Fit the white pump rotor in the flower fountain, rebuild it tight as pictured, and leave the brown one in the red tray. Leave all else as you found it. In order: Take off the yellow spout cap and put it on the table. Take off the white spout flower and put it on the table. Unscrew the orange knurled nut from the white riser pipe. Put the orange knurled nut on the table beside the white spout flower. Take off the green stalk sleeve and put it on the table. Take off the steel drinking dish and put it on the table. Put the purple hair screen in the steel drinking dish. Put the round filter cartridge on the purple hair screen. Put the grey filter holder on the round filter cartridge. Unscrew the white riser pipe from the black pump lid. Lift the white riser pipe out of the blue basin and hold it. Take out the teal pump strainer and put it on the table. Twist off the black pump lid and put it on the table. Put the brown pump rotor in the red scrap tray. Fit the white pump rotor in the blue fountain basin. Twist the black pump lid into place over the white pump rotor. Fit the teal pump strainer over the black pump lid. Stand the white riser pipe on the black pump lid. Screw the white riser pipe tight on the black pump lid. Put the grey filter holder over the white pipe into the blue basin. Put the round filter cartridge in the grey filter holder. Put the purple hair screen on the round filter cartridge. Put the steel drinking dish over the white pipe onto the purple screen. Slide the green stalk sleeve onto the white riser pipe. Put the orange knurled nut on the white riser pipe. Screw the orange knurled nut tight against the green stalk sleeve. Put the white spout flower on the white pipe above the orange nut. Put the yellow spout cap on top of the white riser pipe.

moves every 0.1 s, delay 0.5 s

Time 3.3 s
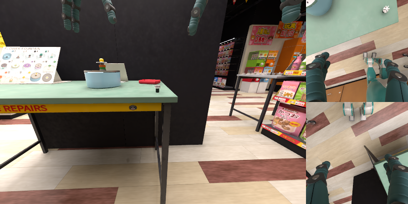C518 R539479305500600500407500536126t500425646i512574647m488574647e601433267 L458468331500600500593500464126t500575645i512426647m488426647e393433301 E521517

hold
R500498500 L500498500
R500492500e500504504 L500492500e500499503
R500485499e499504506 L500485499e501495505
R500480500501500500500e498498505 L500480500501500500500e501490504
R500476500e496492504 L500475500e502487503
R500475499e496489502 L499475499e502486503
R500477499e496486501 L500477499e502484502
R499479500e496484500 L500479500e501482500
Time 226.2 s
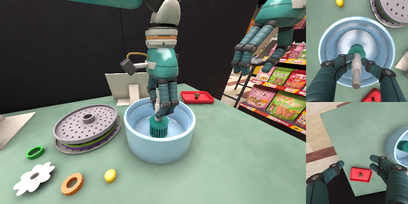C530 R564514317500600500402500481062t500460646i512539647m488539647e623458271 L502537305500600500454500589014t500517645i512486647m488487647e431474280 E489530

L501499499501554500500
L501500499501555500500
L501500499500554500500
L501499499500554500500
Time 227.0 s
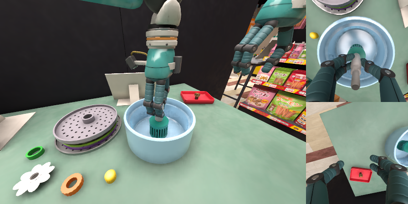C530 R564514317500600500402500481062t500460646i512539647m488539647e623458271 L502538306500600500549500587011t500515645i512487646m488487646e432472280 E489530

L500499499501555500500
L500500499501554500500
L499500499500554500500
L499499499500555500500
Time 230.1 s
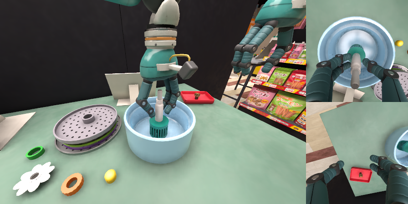C530 R564514317500600500402500481062t500460646i512539647m488539647e623458271 L501538305500600500418500443026t500522645i512479647m488479646e431468280 E489530

L501500500500445500500
L501500500500445500500
L501500500500446500500
L501500500499446500500
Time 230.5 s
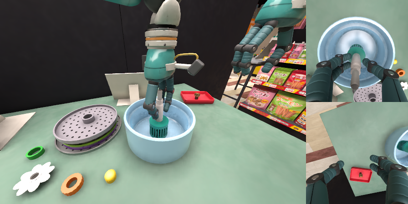C530 R564514317500600500402500481062t500460646i512539647m488539647e623458271 L502538305500600500462500407026t500522645i512479647m488479646e431469280 E489530

L501500501499446500500
L500500501500446500500
L500500501500446500500
L500500501500446500500
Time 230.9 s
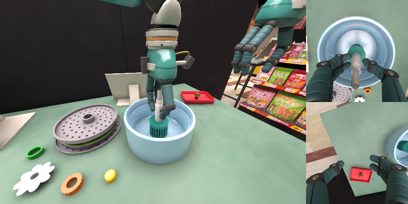C530 R564514317500600500402500481062t500460646i512539647m488539647e623458271 L502538305500600500543500410026t500522645i512479647m488479646e431470280 E489530

L500500500500446500500
L500500500500445500500
L500500501500445500500
L500500501499445500500
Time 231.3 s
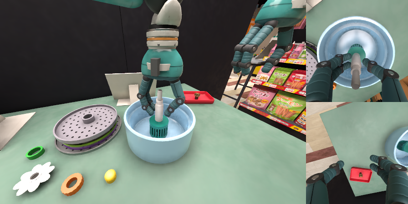C530 R564514317500600500402500481062t500460646i512539647m488539647e623458271 L502538305500600500596500471026t500522645i512479647m488479646e432471280 E489530

L499500500499446500500
L499500500500446500500
L499500500500446500500
L499500500500445500500
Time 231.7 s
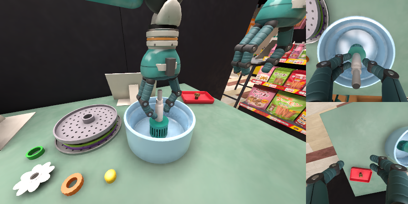C530 R564514317500600500402500481062t500460646i512539647m488539647e623458271 L502538305500600500586500551026t500522645i512479647m488479646e432472280 E489530

L499500500500451500500t500496500i500505500m500505500
L500500500500471500500
Lt500496500i500505500m500505500
Lt500496500i500505500m500505500
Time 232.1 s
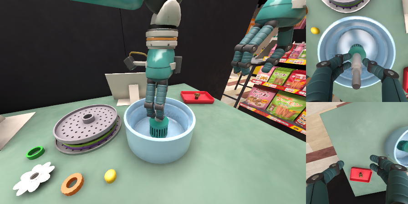C530 R564514317500600500402500481062t500460646i512539647m488539647e623458271 L502538305500600500520500598026t500522645i512479647m488479646e431473280 E489530

Lt500496500i500505500m500505500
Lt500501500i500505500m500505500
Lt500495498i500504498m500504498
Lt500484493i500511495m500511495
